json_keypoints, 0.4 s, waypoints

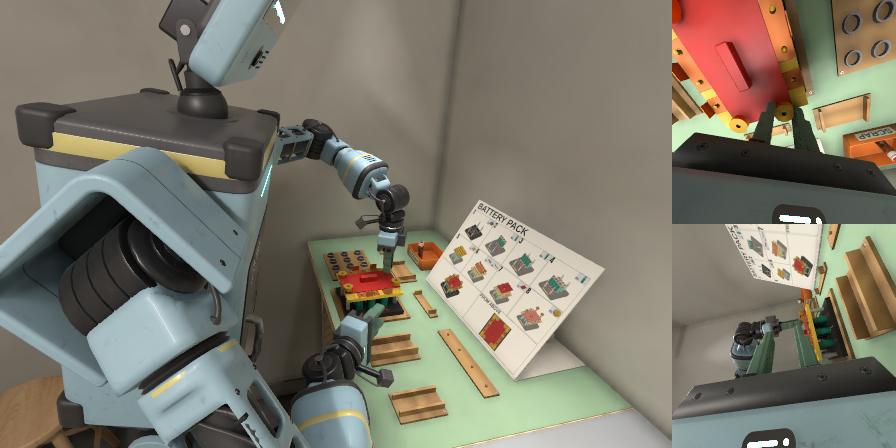R 325 70 131, 60 80 0, 0 0 -100, 28. L 407 335 100, 0 0 -100, 41 91 0, 25. Base. Camera 183 -563 633, 7 91 -40, 100 -8 0
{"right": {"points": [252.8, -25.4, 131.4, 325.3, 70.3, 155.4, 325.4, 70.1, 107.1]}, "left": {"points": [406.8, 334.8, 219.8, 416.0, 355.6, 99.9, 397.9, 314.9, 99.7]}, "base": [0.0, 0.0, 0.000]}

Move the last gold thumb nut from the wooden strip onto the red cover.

{"right": {"points": [253.4, -25.4, 131.6, 325.8, 70.3, 155.7, 325.9, 70.2, 107.4]}, "left": {"points": [407.0, 335.0, 218.9, 410.8, 365.3, 99.0, 403.4, 305.7, 98.7]}, "base": [-0.1, 0.0, 0.000]}
